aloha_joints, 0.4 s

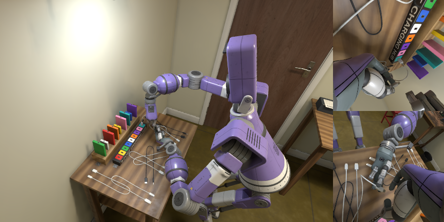R joints 114 17 -85 70 101 -85 -71, 544 -26 162, 18 -27 -94, -52 79 -33, 13, tips 17 27 107, 17 67 108, 6 44 74, -10 40 66. L joints 54 39 -64 113 -17 -21 -126, 508 -23 123, 62 -68 40, -33 23 91, 1, tips 15 -38 124, 25 -55 126, 6 -54 126, -10 -42 57. Torso joints 400. Base. Camera 182 803 1049, 24 -71 -66, -92 -38 8
[0.941, 0.681, -1.122, 1.965, -0.304, -0.375, -2.196, 0.01, 0.015, -0.038, 0.124, 0.025, -0.055, 0.126, 0.006, -0.054, 0.126, -0.010, -0.042, 0.057, 1.984, 0.300, -1.492, 1.222, 1.768, -1.491, -1.246, 0.13, 0.017, 0.027, 0.107, 0.017, 0.067, 0.108, 0.006, 0.044, 0.074, -0.010, 0.040, 0.066, 0.400, 0.000, 0.000, 0.000]

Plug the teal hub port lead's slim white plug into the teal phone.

[0.934, 0.674, -1.112, 1.966, -0.302, -0.384, -2.185, 0.00, 0.017, -0.062, 0.115, 0.021, -0.043, 0.121, 0.005, -0.041, 0.119, -0.010, -0.042, 0.056, 1.981, 0.323, -1.485, 1.240, 1.770, -1.488, -1.239, 0.13, 0.017, 0.028, 0.107, 0.017, 0.067, 0.108, 0.006, 0.044, 0.074, -0.010, 0.040, 0.066, 0.400, 0.000, 0.000, 0.000]
